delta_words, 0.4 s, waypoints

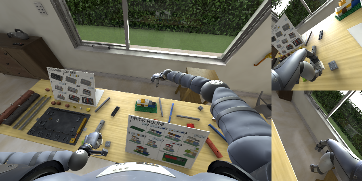R 174 646 594, -1 100 0, -34 -1 94, 54, tips 15 12 124, 24 81 125, 7 81 125, -10 40 66, -21 39 60. L -239 695 126, 0 100 -1, 10 -1 -99, 25, tips 16 -27 124, 23 -67 126, 6 -67 125, -10 -41 57, -22 -41 52. Base. Head 0 52. Camera 766, 0 78 62, 100 0 0

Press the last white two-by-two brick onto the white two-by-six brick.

R down 1 away 1 open 1t500500500i500500500r500500500l500500499 L right 57 up 35 away 71 cw 5 close 15t504461482i498524492m499520491r500498499l500500500 B500500500
